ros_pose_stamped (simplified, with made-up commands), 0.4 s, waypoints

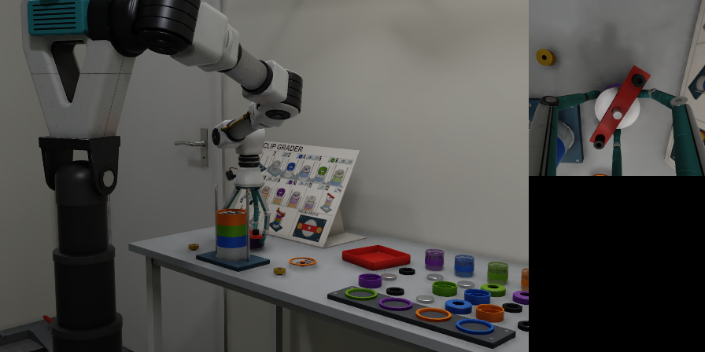R 645 -33 827, 0 0 -100, 67 -74 0, 74, tips 0 -43 199, 38 22 199, -38 22 199. Base. Camera -1041 -951 1283, 88 45 -14, 46 -89 -1
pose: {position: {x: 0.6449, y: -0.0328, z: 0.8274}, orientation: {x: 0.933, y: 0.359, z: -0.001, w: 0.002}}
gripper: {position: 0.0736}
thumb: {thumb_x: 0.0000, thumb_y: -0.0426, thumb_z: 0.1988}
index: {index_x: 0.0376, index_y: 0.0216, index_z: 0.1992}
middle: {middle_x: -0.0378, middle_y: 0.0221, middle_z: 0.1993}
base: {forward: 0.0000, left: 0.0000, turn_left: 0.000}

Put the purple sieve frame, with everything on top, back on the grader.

pose: {position: {x: 0.6443, y: -0.0327, z: 0.8727}, orientation: {x: 0.933, y: 0.359, z: 0.000, w: 0.001}}
gripper: {position: 0.0586}
thumb: {thumb_x: 0.0000, thumb_y: -0.0277, thumb_z: 0.1963}
index: {index_x: 0.0163, index_y: 0.0091, index_z: 0.1944}
middle: {middle_x: -0.0171, middle_y: 0.0098, middle_z: 0.1954}
